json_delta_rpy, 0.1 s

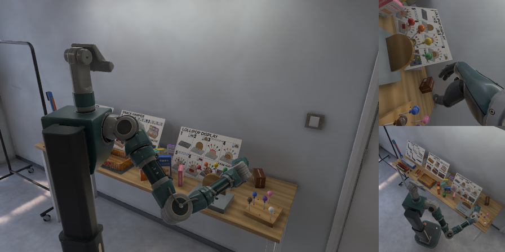R 334 -624 205, 52 -39 -76, 84 39 37, 48, tips 15 15 124, 24 78 126, 6 78 126, -10 40 66, -21 40 59. Base. Camera -792 -550 884, 92 16 -36, 17 -98 1

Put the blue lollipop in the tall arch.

{"arm": {"position": {"x": -3.4, "y": -8.8, "z": -12.4}, "rotation": {"roll": -2.7, "pitch": 1.8, "yaw": 1.6}}}
